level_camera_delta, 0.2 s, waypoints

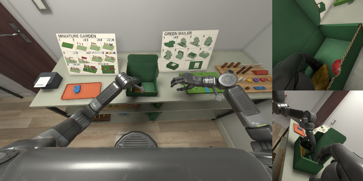R 244 458 323, -47 87 17, -81 -50 30, 36, tips 14 21 124, 24 73 126, 6 72 125, -10 40 66, -22 39 60. L 1 564 383, 0 100 0, -50 0 -87, 67, tips 15 -7 124, 24 -87 125, 6 -90 125, -10 -41 63, -22 -41 57. Base. Head 0 55. Camera 1382, 0 84 55, 100 0 0

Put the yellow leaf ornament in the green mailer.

R500500500500500500501t500501500m500500500r500500500l500500500 L500499500500500500498t500499500i500500500m500501501r500500502l500501501 B500500500
